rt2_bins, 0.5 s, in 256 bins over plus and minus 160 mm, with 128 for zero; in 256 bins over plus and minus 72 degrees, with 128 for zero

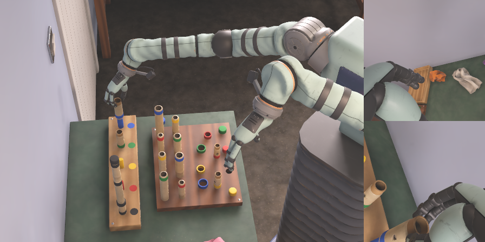R 349 -724 145, 4 -4 -100, 99 -15 4, 19, tips 13 22 104, 21 53 106, 6 55 105. L 504 -79 596, 0 0 -100, -100 0 0, 81, tips 13 10 103, 18 -89 104, 3 -90 105. Base. Camera 1174 381 1668, -46 -45 -77, -69 73 -1

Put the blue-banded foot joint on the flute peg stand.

0 128 129 115 128 129 125 242 128 128 128 128 128 128 128 128 128 128 128 128 128 128 128 0 128 128 128 128 128 128 128 128 128 128 128 128
